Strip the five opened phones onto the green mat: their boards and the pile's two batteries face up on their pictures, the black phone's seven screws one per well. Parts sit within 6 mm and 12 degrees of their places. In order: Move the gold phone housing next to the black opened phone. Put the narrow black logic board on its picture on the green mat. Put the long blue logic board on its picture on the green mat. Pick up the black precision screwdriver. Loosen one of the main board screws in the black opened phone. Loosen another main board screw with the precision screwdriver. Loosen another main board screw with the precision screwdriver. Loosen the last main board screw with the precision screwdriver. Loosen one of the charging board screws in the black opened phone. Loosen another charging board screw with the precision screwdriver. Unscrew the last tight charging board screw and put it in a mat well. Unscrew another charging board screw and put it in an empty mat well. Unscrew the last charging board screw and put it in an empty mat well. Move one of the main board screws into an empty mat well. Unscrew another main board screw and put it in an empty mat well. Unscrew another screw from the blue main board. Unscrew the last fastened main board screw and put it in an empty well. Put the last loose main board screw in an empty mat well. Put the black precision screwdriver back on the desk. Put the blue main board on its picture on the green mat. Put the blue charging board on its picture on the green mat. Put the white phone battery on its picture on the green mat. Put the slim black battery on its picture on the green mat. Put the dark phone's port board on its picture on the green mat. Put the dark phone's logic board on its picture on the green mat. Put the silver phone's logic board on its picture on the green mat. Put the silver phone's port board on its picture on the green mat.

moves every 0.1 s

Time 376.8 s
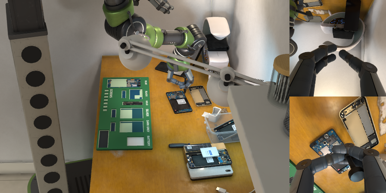C536 R538753613516599498597484482000t500504625i512499628m488504627e485659561 L524689662576564491508504600004t500511646i512490647m488490647e394654653

R499501488499423502500
R500501488499423501500
R503501488499423501500
R505501489499423501500
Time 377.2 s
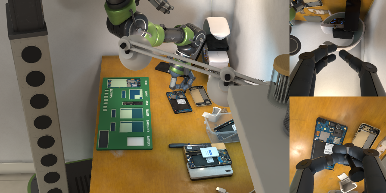C536 R538753610512599511575484565000t500504625i512499628m488504627e486659564 L524689662576564491508504600004t500511646i512490647m488490647e394654653

R508501491499423500500
R509501493499423500500
R510501496498423500500
R510500499498423499500
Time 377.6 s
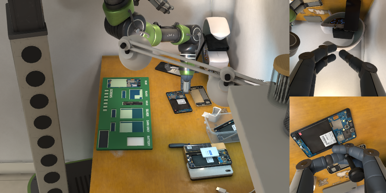C536 R542753609499599516497484599000t500504625i512499628m488504627e485659564 L524689662576564491508504600004t500511646i512490647m488490647e394654653

R510501501499423499500
R509501503499423499500
R508501506499423499500
R506501508499423499500
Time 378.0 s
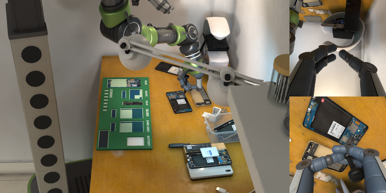C536 R545753610487599509421484559000t500504625i512499628m488504627e482660561 L524689662576564491508504600004t500511646i512490647m488490647e394654653

R504501509500423499500
R502501509500426499500
R500501509501430499500
R499501508501438499500
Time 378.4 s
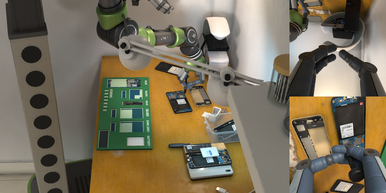C536 R545753614484599496404484479000t500504625i512499628m488504627e479661558 L524689662576564491508504600004t500511646i512490647m488490647e394654653

R498500505501457498500
hold
R497499499
R498497498
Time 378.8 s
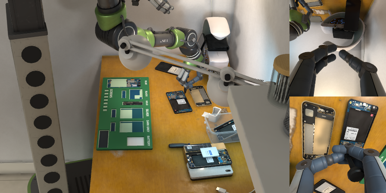C536 R545753614487599493413485453000t500504625i512499628m488504627e478661557 L524689662576564491508504600004t500511646i512490647m488490647e394654653

R498496499
R499495500
R500496500
hold
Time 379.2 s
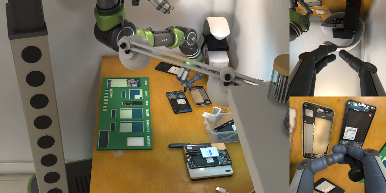C536 R545752614487599493413485453000t500504625i512499628m488504627e477662556 L524689662576564491508504600004t500511646i512490647m488490647e394654653

hold
hold
R500499497500519500500
R500499494500539500500
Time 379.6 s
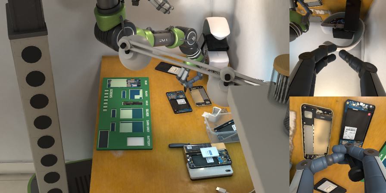C536 R545752614486599494409485462000t500504625i512499628m488504627e477662556 L524689662576564491508504600004t500511646i512490647m488490647e394654653

R500499491500558500500
R500499490500567500500
R498499490500573499500
R497499491500576499500
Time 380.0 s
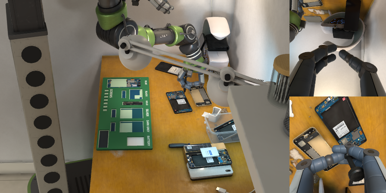C536 R544752611486599506409484537000t500504625i512499628m488504627e479661558 L524689662576564491508504600004t500511646i512490647m488490647e394654653

R494499492500577499500
R493499493500576500500
R490499495499576500500
R490499497499576500500
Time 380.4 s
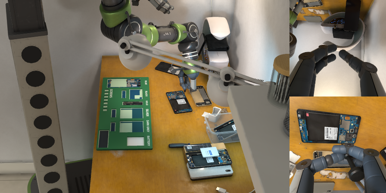C536 R542752609497599515472485595000t500504625i512499628m488504627e482660562 L524689662576564491508504600004t500511646i512490647m488490647e394654653

R489499499499576500500
R490500500500576501500
R490500503500576501500
R491499505500576501500
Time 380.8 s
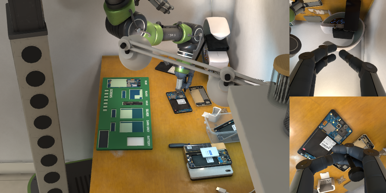C536 R539752610509599512557485581000t500504625i512499628m488504627e485659564 L524689662576564491508504600004t500511646i512490647m488490647e394654653

R493499507500576501500
R494499508500576500500
R497499508500576500500
R498499509500576500500
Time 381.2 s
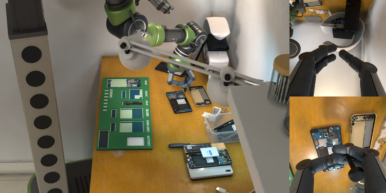C536 R538752613516599500599484507000t500504625i512499628m488504627e486659563 L524689662576564491508504600004t500511646i512490647m488490647e394654653

R501499509501576501500
R503500508501577500500
R505500507501577500500
R506499506501576500500
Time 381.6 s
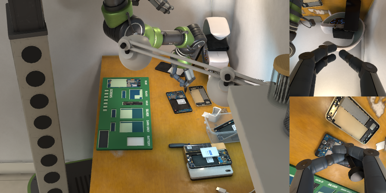C536 R539752616510599488567484427000t500504625i512499628m488504627e484660560 L524689662576564491508504600004t500511646i512490647m488490647e394654653

R508499504501576500500
R508499502501576500500
R508499500501574499500
R508499498501570499500
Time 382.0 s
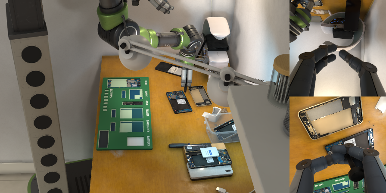C536 R542752616497599485486484402000t500504625i512499628m488504627e480661557 L525689662576564491508504600004t500511646i512490647m488490647e394654653

R507499498501561499500
R504500499501541499500
R501501500
R499502500
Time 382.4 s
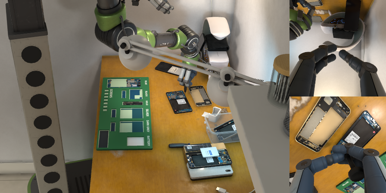C536 R544752616491599488444485418000t500504625i512499628m488504627e478662556 L524689662576564491508504600004t500511646i512490647m488490647e394654653

R499502499
hold
hold
hold
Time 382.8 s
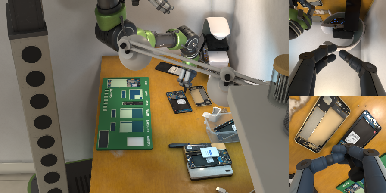C536 R544753616491599488444485418000t500504625i512499628m488504627e478661556 L525689662576564491508504600004t500511646i512490647m488490647e394654653

hold
R499500500
R499502500
R499503500
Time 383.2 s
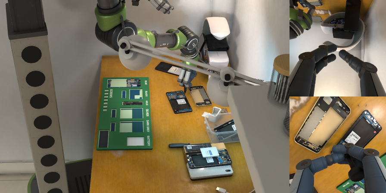C536 R543753616492599488444485418000t500504625i512499628m488504627e478661556 L524689662576564491508504600004t500511646i512490647m488490647e394654653

hold
hold
hold
hold
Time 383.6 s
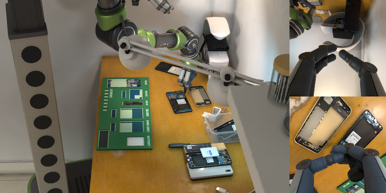C536 R544753616492599488444486418000t500504625i512499628m488504627e478661556 L524689662576564491508504600004t500511646i512490647m488490647e394654653

hold
hold
hold
R499499499
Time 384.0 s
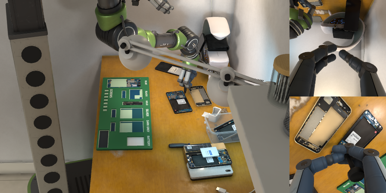C536 R544753616492599488444485418000t500504625i512499628m488504627e478661556 L524689662576564491508504600004t500511646i512490647m488490647e394654653

R499498499
R499497499
R499497499
hold
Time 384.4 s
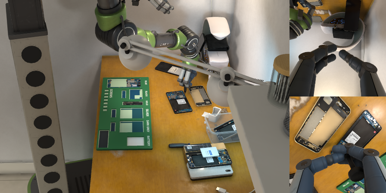C536 R543753616491599488444485418000t500504625i512499628m488504627e478661556 L525689662576564491508504600004t500511646i512490647m488490647e394654653

hold
hold
hold
R499500500
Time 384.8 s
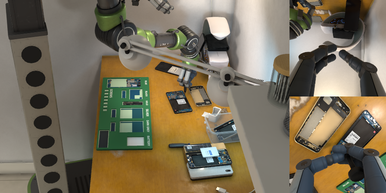C536 R543753616492599488444485418000t500504625i512499628m488504627e478662556 L524689662576564491508504600004t500511646i512490647m488490647e394654653

R498501500
R498502500
R499502500
R499502500
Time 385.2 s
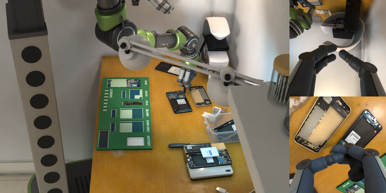C536 R543753616492599488444485418000t500504625i512499628m488504627e478661556 L524689662576564491508504600004t500511646i512490647m488490647e394654653

hold
hold
hold
hold
